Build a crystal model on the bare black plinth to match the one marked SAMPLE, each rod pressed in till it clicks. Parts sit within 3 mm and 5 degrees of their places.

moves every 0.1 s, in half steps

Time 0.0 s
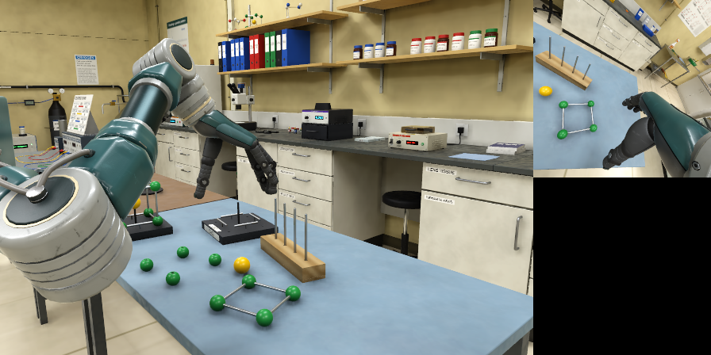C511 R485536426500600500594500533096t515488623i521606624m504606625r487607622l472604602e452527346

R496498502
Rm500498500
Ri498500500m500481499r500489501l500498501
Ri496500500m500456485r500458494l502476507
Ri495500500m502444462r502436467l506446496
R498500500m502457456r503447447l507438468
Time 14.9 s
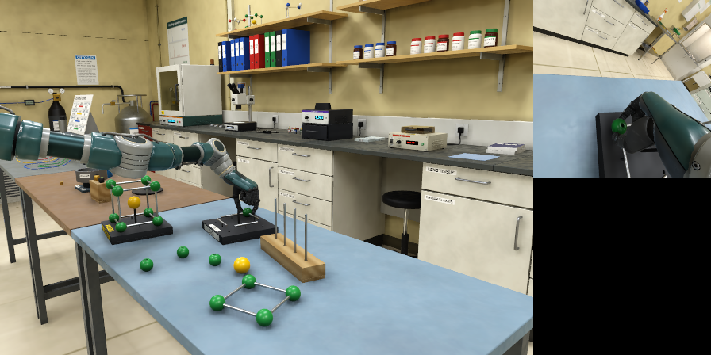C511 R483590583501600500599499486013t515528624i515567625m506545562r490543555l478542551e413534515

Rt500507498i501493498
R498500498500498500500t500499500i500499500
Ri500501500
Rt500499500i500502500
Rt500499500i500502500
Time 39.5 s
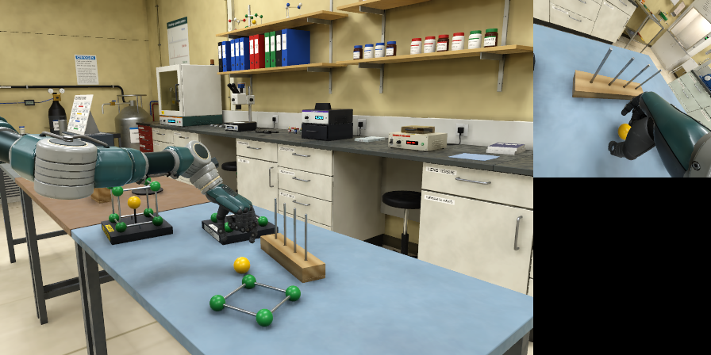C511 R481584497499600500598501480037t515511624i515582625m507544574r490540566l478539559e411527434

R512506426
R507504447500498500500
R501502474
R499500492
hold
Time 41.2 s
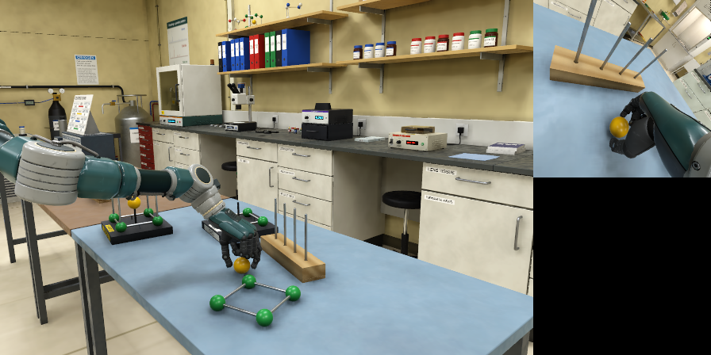C511 R483596487500600500598500481027t515518624i515576626m506544574r490540566l479539560e407528429

Rt500505500i500495500
Rt500504500i500495500
Rt500504500i500495500
Rt500503499i500496499
Rt501508498i501491498m501500498r500500498l500500498
Rt501514497i501486497m501500497r500500497l501500497
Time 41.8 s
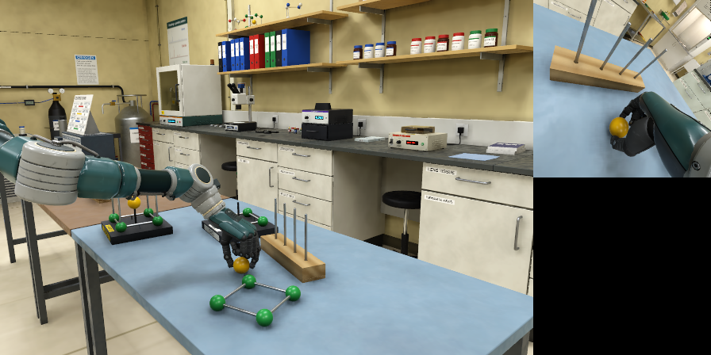C511 R483595487500600500598500481021t515521624i515572626m506544574r490540566l479539560e407528429

hold
R496494502t501515497i502486497m500500497r500500497l501501497
R497482508500498500500m500500497r500500497
R496466519m500500497l500500498
R495454545500494500500m500500497r500500497l500500498
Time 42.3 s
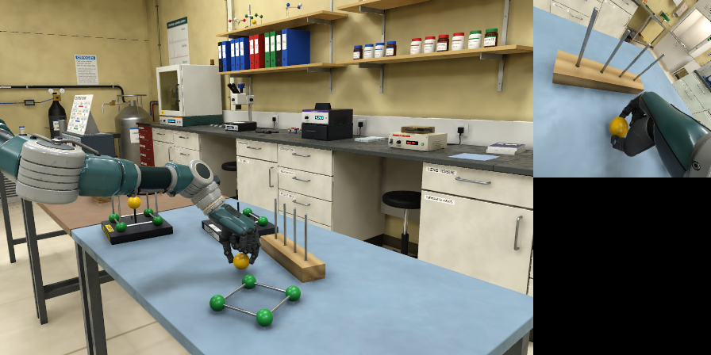C511 R483592489500600500598500482020t515522624i516571626m507544568r490540561l479540555e407527429

R493450571500492500500
R491450587500490500500m500500497r500501497l500501498
R492452595500490500500
R490456598500488500500m500500497r500501498l500501498
R490458598500488500500
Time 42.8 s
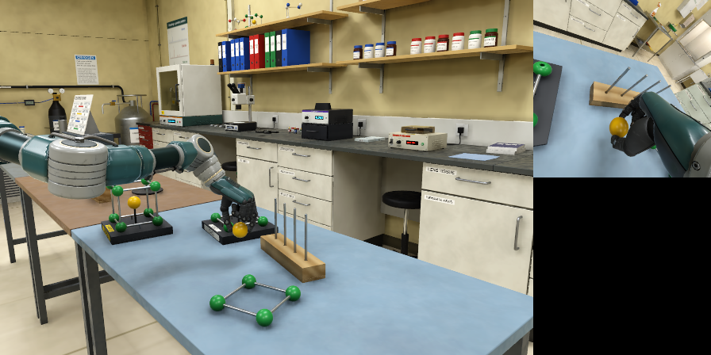C511 R482580512500600500600500491020t515522624i516571626m507544564r490541558l479541552e414528441

R490460598500490500500
R490462598500488500500m500501499r499501499l500501499
R490466600500488500500
R490468600500488498500
R491470602500488498500r500502499
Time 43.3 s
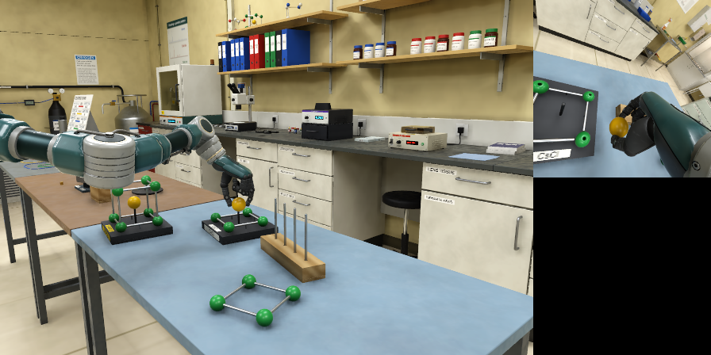C511 R479570539500600500600500502020t515522624i516571626m507545563r490542556l478542551e421527461

R490474600500488500500
R490484596500490500500
R491494583500490500500
R492508559
R494516535502496498500
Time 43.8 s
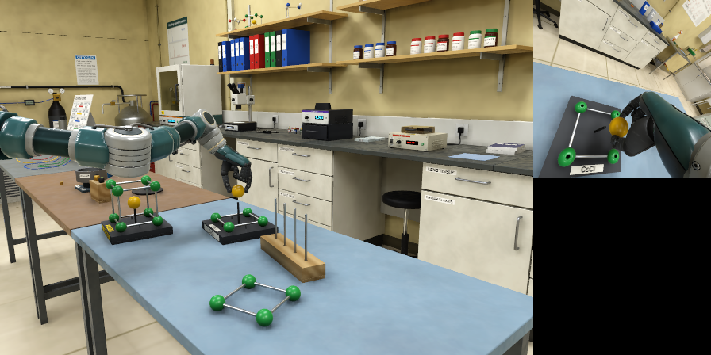C511 R478567562499600499599501511020t515522624i516571626m507545563r490543556l478542551e423526481

R495512515
R496504504
hold
hold
R496502502t503514497i501486496
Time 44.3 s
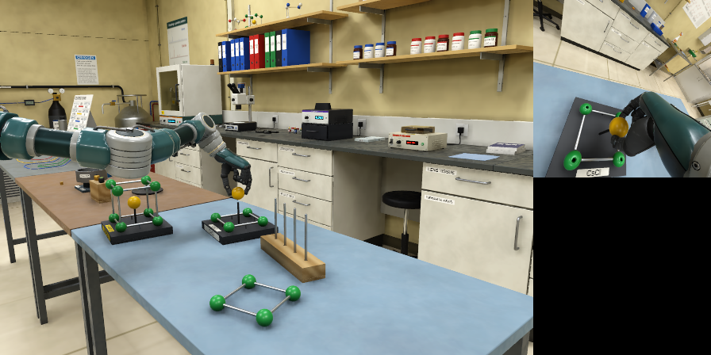C511 R477569564500600500599500512020t515522624i516571626m507545563r490543556l478542551e423527482

R496504502
R496510502
R498512500
R498514500
R498510500
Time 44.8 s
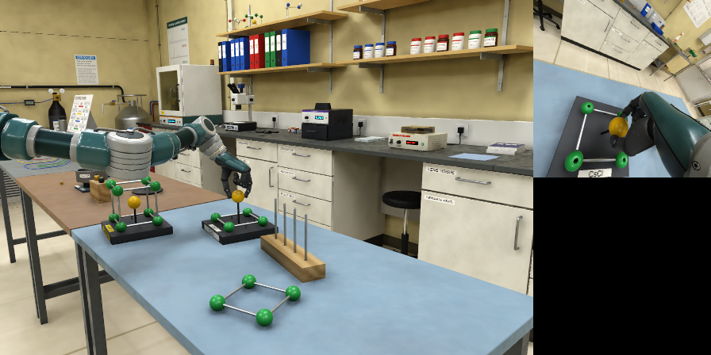C511 R477572564500600500599500512020t517522624i515570625m507545563r490543556l478542551e423528482

R496506500
Rt500515497i501487497
hold
hold
R498504500
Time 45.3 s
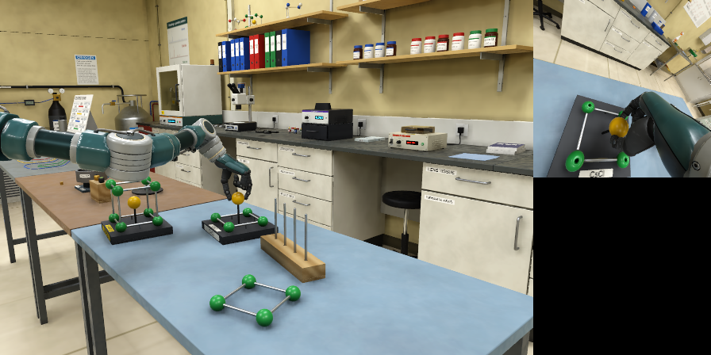C511 R477573564500600500599500512020t516522624i515570625m507545563r490543556l478542551e423529482

R498510500
R498514500
R498512500
hold
R498502500
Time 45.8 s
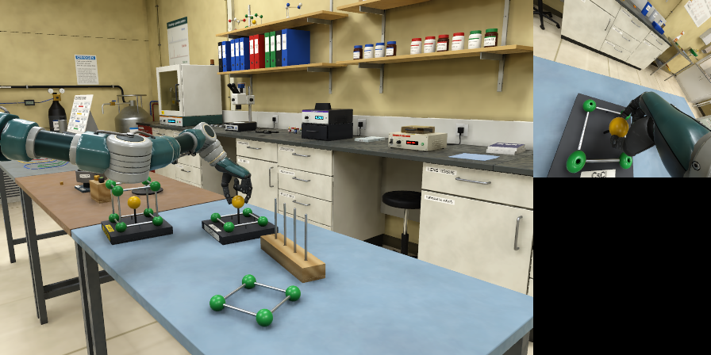C511 R477576564500600500599500512020t516522624i515570625m507545563r490543556l478542551e422530482

hold
hold
Rt500515497
Rt499510499i501493500m500500501
Rt499496502i500508503m500499503r500499501l500500501
Rt499483502i499526501m500499506r500497503l501498502
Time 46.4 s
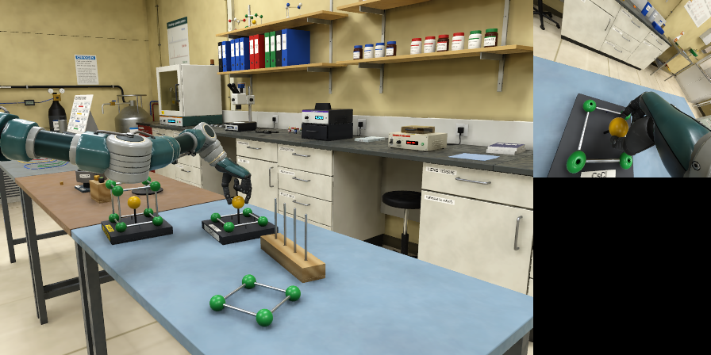C511 R477576564500600500599500512022t515521625i515571626m507545564r490543556l478542551e422530482

Rt500471499i500532498m500501507r500498506l501499503
Rt501474498i501524497m500501507l501497505
Rt500481497i501513497m500500506r500499504l500499506
Rt500491498r500500502l500499505
R496498500r500500502
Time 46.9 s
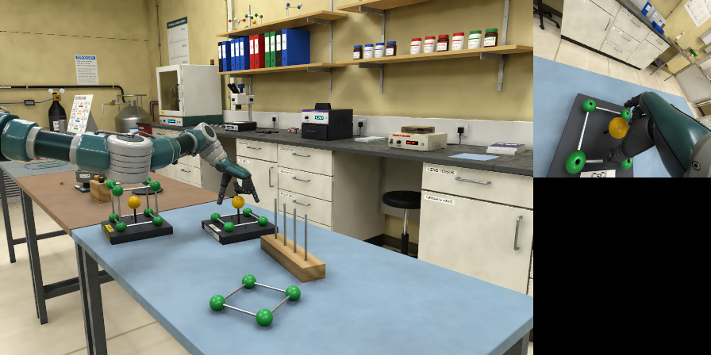C511 R478576564500600500599500512071t515488623i515605624m507544574r490541563l478539559e422530482

Rr500500502
R496494498t500503501i500497501r500500503
R498476496t500508501i500491501
R503460490t500511501i500488501
R515454470500502500500t500512500i500488499l500500501
R527456447500506502500t500510497i500489491
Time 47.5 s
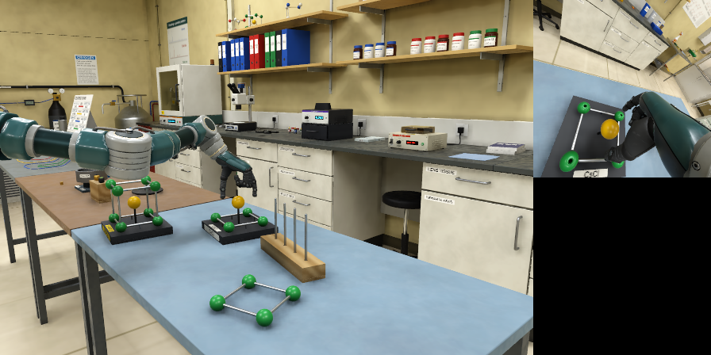C511 R479570561500600500599500512054t516499625i515592625m507544574r490540566l478539559e423527480

R536460424500506500500t499510491i500487484
R543466411500506500500t500513483i501489484
R547470407500508500500i501490490
R547476407500508500500t501510490i502490497
R547480407498508500500t501511496i501489499
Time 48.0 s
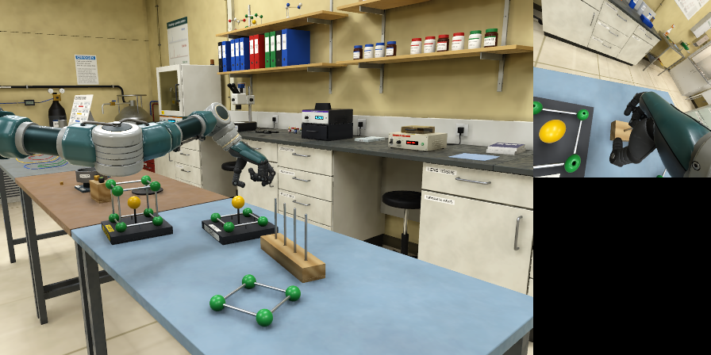C511 R492561538500600500600500505027t516516608i516574608m507544574r490541566l478539560e423522465

R548482404500508500500t502510499i501495500
R548484404500508498500t501509499i500495500
R548486402500508498500t499498499i500499499l501500499
R548488404500508500500t499495500i500498500l501500500
R546492405500508500500t500499500i500499500
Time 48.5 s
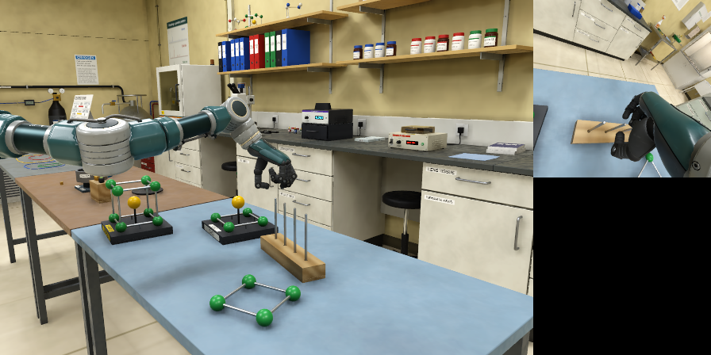C511 R505558514500600500600500498015t517525606i517566607m507544574r490541566l479539560e421520455

R546498405500508500500
R546502405500508498500t501504500
R545508407498508498500t500503500
R540514417498508498500t500503499i500497499m500500499r500500499l500500499
R526522443t500502500i500499500m499500500r500499500l500499500
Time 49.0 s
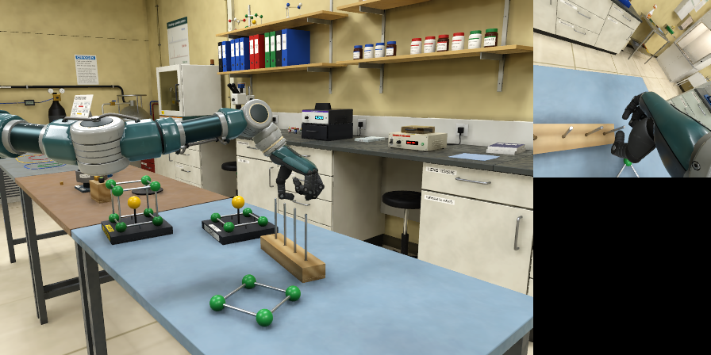C511 R519559489499600500600501491013t517527606i517565608m507544574r490541566l479539560e420519452

R513524468500502498500i500498500l500500499
R505514485t501504499i501496499m500500498r500500498l500500498
R498502496500502500500t500501500i500501500m500500501r500501500l500501500
Rl500500501
hold
